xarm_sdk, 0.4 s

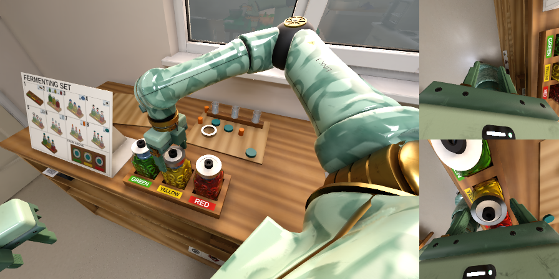R 448 -169 141, -1 0 -100, 38 -93 0, 88. L 403 149 168, 17 2 -98, 9 -100 0, 40. Base. Head -40 45. Camera 143 -52 519, 54 -45 -71, -64 -77 0
right.set_servo_cartesian([448.4, -169.0, 141.5, -179.7, 0.6, 22.0])
right.set_gripper_position(679)
left.set_servo_cartesian([403.0, 149.0, 168.1, 180.0, -10.0, 5.2])
left.set_gripper_position(312)
base.move(0.0, 0.0, 0.0)
head.move(-40.0, 45.1)

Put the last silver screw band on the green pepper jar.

right.set_servo_cartesian([447.1, -169.0, 159.0, -179.7, 0.6, 22.2])
left.set_servo_cartesian([402.9, 149.0, 168.3, 180.0, -10.0, 5.2])
base.move(0.1, 0.0, 0.0)
